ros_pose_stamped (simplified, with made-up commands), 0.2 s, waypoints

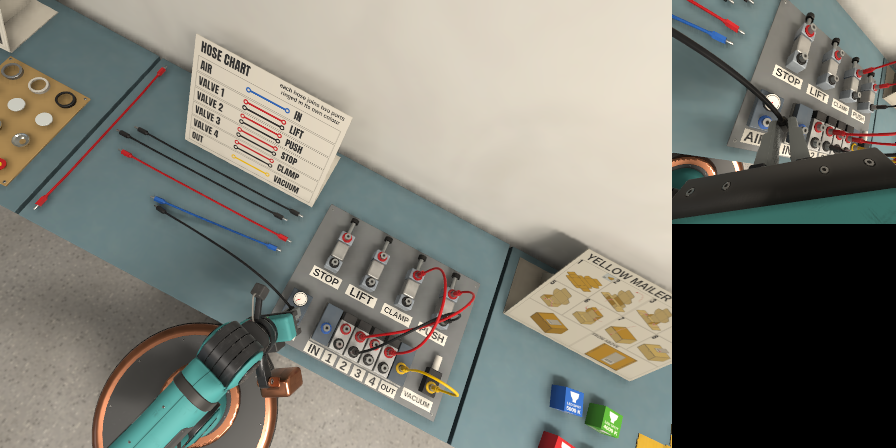R 430 -19 139, 58 -11 -81, 64 -55 53, 14. Base. Camera 369 -26 961, 33 9 -94, 68 -72 17
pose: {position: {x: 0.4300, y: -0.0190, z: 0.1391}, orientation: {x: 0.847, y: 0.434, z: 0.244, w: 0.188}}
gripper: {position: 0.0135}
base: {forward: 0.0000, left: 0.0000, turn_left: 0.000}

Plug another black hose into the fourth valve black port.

pose: {position: {x: 0.4247, y: -0.0448, z: 0.1474}, orientation: {x: 0.868, y: 0.375, z: 0.294, w: 0.143}}
gripper: {position: 0.0000}
base: {forward: 0.0000, left: -0.0001, turn_left: 0.000}
